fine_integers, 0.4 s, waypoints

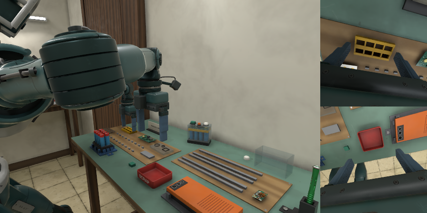R 357 -337 158, 0 0 -100, 0 -100 0, 99. L 527 117 28, -1 0 -100, 0 -100 0, 102. Base. Camera 47 -775 347, 61 77 -21, 78 -62 -3
35725,-33710,15800,-31388,16,-67,9891,52691,11710,2846,-31393,-61,106,10196,0,0,0

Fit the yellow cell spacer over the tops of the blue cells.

35730,-33707,15801,-31389,14,-66,9891,52725,11739,1595,-31391,-9,91,10196,-10,-10,0
